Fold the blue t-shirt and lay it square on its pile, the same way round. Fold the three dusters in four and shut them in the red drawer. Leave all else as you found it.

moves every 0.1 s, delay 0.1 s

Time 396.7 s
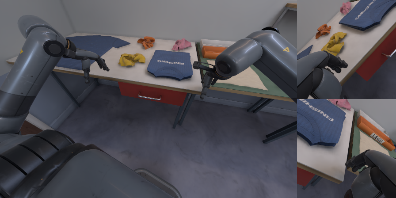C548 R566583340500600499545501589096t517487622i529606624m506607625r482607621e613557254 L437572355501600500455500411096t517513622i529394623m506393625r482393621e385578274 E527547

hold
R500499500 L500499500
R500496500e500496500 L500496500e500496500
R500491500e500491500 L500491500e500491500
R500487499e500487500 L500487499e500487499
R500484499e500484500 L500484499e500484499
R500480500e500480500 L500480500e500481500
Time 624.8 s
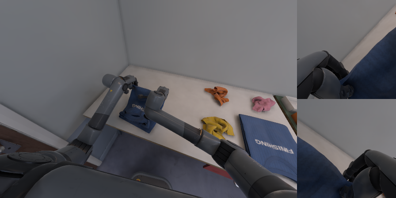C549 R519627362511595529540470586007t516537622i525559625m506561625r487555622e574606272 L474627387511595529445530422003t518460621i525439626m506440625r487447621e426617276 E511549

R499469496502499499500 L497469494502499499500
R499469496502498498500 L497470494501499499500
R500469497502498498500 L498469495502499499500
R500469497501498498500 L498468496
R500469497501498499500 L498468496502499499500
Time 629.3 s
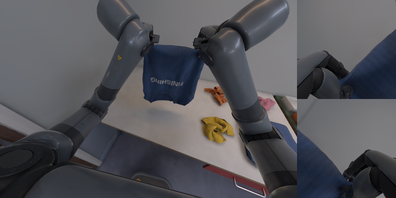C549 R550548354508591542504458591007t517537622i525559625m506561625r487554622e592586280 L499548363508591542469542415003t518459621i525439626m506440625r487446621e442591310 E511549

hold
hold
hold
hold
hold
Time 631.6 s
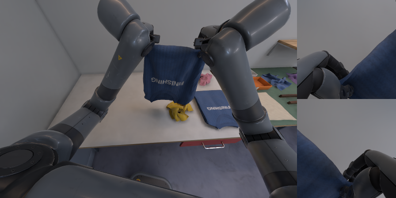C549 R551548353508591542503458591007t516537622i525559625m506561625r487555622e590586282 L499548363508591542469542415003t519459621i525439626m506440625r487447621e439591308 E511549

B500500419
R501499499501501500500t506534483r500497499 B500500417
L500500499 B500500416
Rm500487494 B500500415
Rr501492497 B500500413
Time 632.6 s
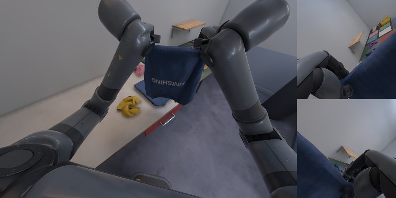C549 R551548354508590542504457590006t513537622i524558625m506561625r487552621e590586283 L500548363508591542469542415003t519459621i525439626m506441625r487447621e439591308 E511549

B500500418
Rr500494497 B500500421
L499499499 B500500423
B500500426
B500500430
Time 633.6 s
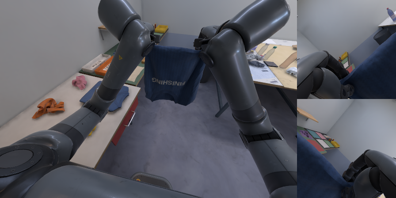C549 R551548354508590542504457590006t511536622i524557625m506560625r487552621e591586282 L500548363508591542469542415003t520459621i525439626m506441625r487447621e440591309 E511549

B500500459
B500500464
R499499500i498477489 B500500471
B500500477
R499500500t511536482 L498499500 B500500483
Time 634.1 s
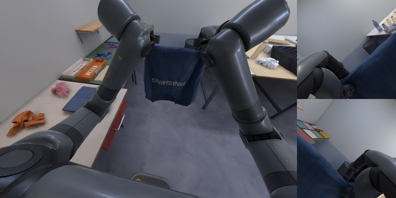C549 R551548354508590542504457590006t511536622i524556625m506560625r487552621e591586281 L499548363508591542469542415003t520459621i525439626m506441625r487448621e441591309 E511549

R498500500 L497499500 B500500489
B500500495
hold
hold
hold
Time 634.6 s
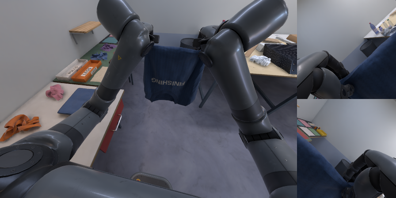C549 R550548354508590542504457590006t511536622i524556625m506560625r487552621e592586280 L499548363508591542469542415003t520459621i525439626m506441625r487448621e442591310 E511549

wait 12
L501500500
hold
L500499499
L499499499
hold
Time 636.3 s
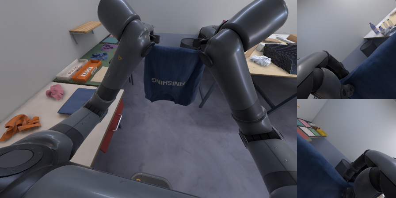C549 R550548354508590542504457590006t511536622i524556625m506560625r487552621e592586280 L499548363508591542469542415003t520459621i525439626m506441625r487448621e442591310 E511549

hold
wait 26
B501500498
B509500489
B524499472
B538498454
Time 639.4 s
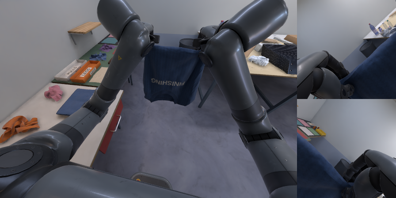C549 R550548354509590543504457590006t511536622i524556625m506560625r487552621e592586281 L499548363508590542469543415003t520459621i525439626m506441625r487448621e441591309 E511549

R506504507 L505504508 B546498445
B546498447
B538498456
B524499472
R496495491 B510500492
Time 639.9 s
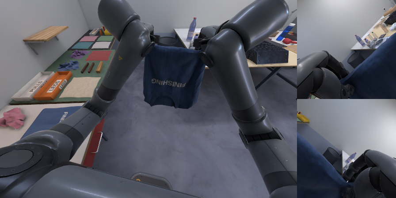C550 R550549353508591541504458591006t510536622i524556625m506560625r487552621e591586277 L499549363508591541469541414002t520459621i525439626m506441625r487448621e440591307 E511549

R494495490 L493495489 B506500503
B512500503
B522500501
B531500500
R505506511 B540500500
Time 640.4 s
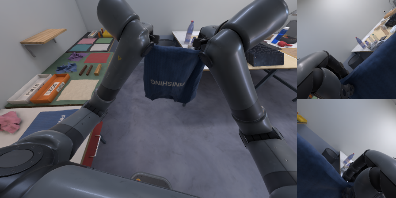C549 R550548354508590543504457590006t510536622i524556625m506560625r487552621e592586281 L499548363508590542469543415002t520459621i525439626m506441625r487448621e442591311 E511549

B547500501
B552500501
L498498498 B556500501
B560500501
B564500501
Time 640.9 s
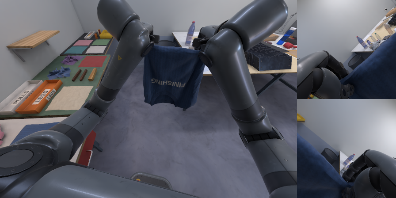C549 R550548354508590543504457590006t510536622i524556625m506560625r487552621e592586278 L499548363508590542469542415002t520459621i525439626m506441625r487448621e442591307 E511549

B566500501
B567500501
B566500502
B565500502
B563500501
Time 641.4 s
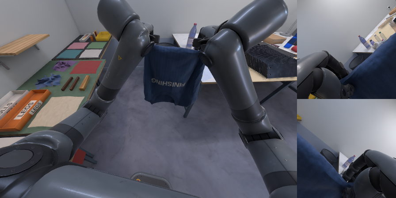C549 R550548354508590542504457590006t510536622i524556625m506560625r487552621e591586276 L499548363508591542469542415002t520459621i525439626m506441625r487448621e441591306 E511549

B559500501
B554500501
B548500501
B542500501
B535500501
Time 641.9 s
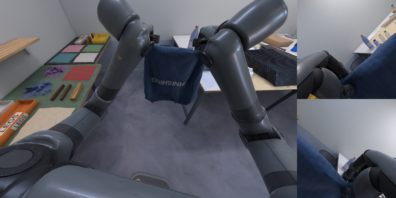C549 R550549354508590542504458590006t510536622i524556625m506560625r487552621e591586277 L499548363508591541469542415002t520459621i525439626m506441625r487448621e441591307 E511549

B528500500
B519500500
B510500500
B503500501
B500500504
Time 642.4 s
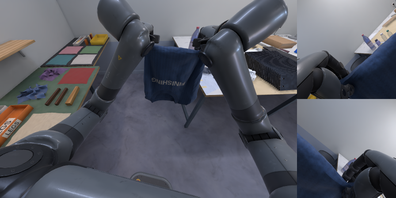C549 R550549354508590542504458591006t510536622i524556625m506560625r487552621e592586279 L499549363508591541469542415002t520459621i525439626m506441625r487448621e441591309 E511549

B500500510
B501500517
B501500524
R499501502500500500500 L498501502 B502500530
L497499499 B502500536
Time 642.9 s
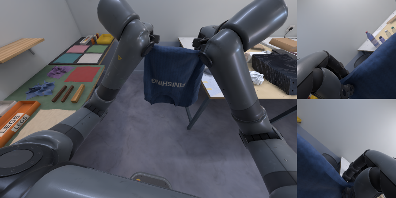C549 R550548354508590542504457590006t510536622i524556625m506560625r487552621e592586279 L499548363508591542469542415002t520459621i525439626m506441625r487448621e442591310 E511549

B502500541
R499499499 B502500546
B502500551
B502500556
B503500560
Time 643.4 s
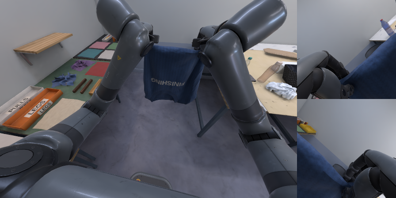C549 R550548354508590542504457590006t511536622i524556625m506560625r487551621e593586278 L499548363508591542469542415002t520459621i525439626m506441625r487448621e443591311 E511549

R499499499 B504500564
L498500500 B503500568
B503500573
B504500576
R499499499i498477489 Lr500501500 B504500579
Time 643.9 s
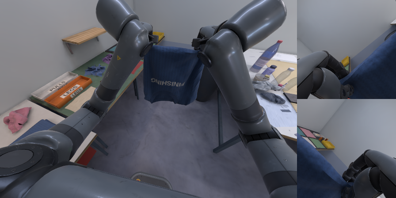C549 R550548354508590542504457590006t512536622i524556625m506560625r487551620e593586277 L499548363508591542469542415002t519459621i525439626m506441625r487447621e444591311 E511549

B504500581
Rm500486494 B504500584
B504500585
L499499499 B504500587
Lt503470484 B504500587
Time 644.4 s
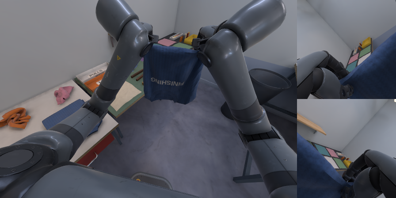C549 R550548354508590542504457590006t513536622i524557625m506560625r487550620e594586277 L499548363508591542469542415003t519459621i525439626m506441625r487447621e444591311 E511549

Lm500513494 B504500588
B504500588
Li498526488 B504500587
Li498526489 B504500586
B504500584
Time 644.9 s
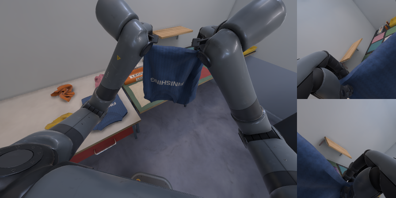C549 R550548354508590542504457590006t514536623i524557625m506560625r487549620e594586277 L498548363508591542469542415003t518459621i525439626m506441625r487447621e444591311 E511549

B504500583
B504500580
B504500578
Li498525489r500502499 B504500574
Lm500514494 B504500571
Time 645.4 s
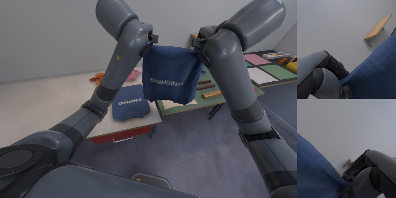C549 R550548354508590542504457590006t515536623i524557625m506560625r487548619e593586277 L498548363508591542469542415003t516460622i525440626m506441625r487447622e444591311 E511549

Lt506468483 B503500567
Ri498475488 B503500563
Lr500503499 B503500557
L501499499t507467483i498525489 B503500552
B502500548
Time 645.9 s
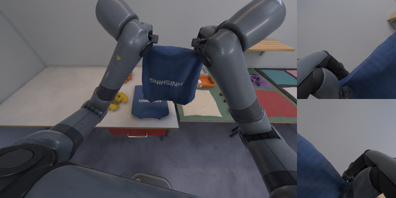C549 R550548354508590542504457590006t516536623i524557625m506560625r487548619e593586278 L499548363508591542469542415003t515460622i525441626m506441625r487447622e443591310 E511549

B502500543
R501499499 Li498525488 B502500537
Lm500514493 B502500531
R502500499 B502500525
L501500499 B501500519
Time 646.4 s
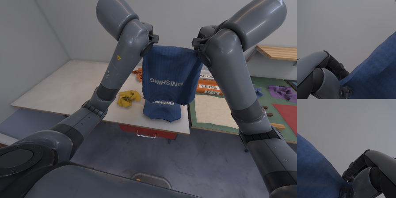C549 R550548354508590542504457590006t516536623i524557626m506560625r487548619e593586279 L499548363508591542469542415003t514461622i525441626m506441625r487447622e443591310 E511549

B501500513
R501499499 L501499499 B500500507
hold
hold
hold
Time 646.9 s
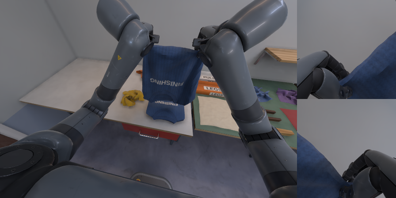C549 R550548354508590542504457590006t516536623i524557626m506560625r487548619e592586280 L499548363508591542469542415003t514461622i525442626m506441625r487447622e442591310 E511549

L500500500
hold
hold
hold
hold
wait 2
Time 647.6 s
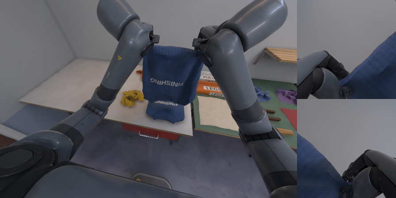C549 R550548354508590542504457590006t516536623i524557626m506560625r487548619e592586280 L499548363508591542469542415003t514461622i525442626m506441625r487447622e442591310 E511549

hold
hold
E493502
E475506
E456511
E452512
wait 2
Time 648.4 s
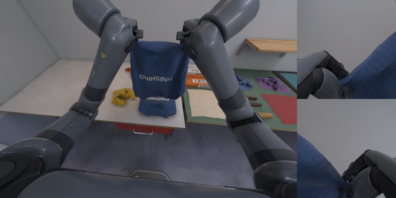C551 R532548360502590543492457590006t516536623i524557626m506560625r487548619e584585293 L480547362502591542481542411003t514461622i525442625m506441625r487447622e431590301 E503551

hold
hold
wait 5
R500499500 L500499500
Re498501504 Le502501504
R500499499e497503506 L500499499e503503507
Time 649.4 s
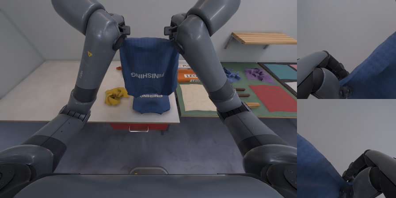C552 R525547362500590543487457589006t516536623i524557626m506560625r487548619e580585298 L473547361500591543486542410003t514461622i525442626m506441625r487447622e427590297 E500552

Re496504507 Le504503508
Re495504508 Le504503509
Re495505509 Le505504509
Re495504509 Le505504510
Re495504509 Le505503510
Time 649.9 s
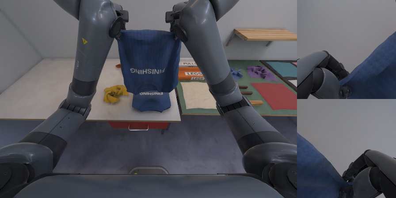C552 R525539362500590543487457589006t516536623i524557626m506560625r487548619e578579302 L473539361500591542486542410003t514461622i525442625m506441625r487447622e429584301 E500552

Re495504508 Le505503509
Re495504507 Le504503508
Re496504506 L500500499e504503507
Re496503505 Le503503505
Re497503504 Le503502504
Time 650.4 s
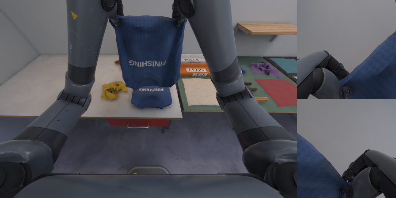C552 R525529362500590543487457589006t516536623i524557626m506560625r487548619e575571306 L473529361500591542486542410003t514461622i525442625m506441625r487447622e432575306 E500552

Re498503503 Le502502503
R500501499
L500500500
hold
hold
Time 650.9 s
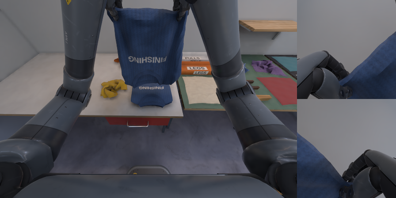C552 R525525362500590543487457589006t516536623i524557626m506560625r487548619e574568307 L473525361500591542486542410003t514461622i525442625m506441625r487447622e432572307 E500552

hold
hold
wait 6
R502499494499500500500 L501500494499501500500
R503499487497500500500e507495500 L502500489498501500500e499497501
R503500484497500500500t506537481e513491498 L503499487497501500500e482490500
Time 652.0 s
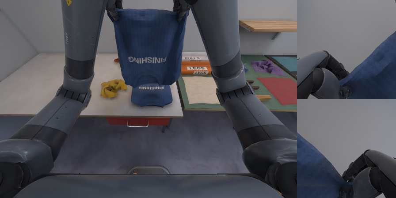C552 R525525361500590543487458590006t516536623i524557626m506560625r487548619e574568307 L473525360500591542486542410003t514461622i525442625m506441625r487447622e433572307 E500552

R504501485497500500500e515490497 L503499486497501500500e468481498
R503501485496500500500e514490497 L502501486496500500500e470481497
R502501485496500500500e513490497 L502503487496500500500e478485497
R503501486496500500500e516488496 L503502488497501500500e482487496
R503502486496500500500e519486494 L503502487497501500500e483488496
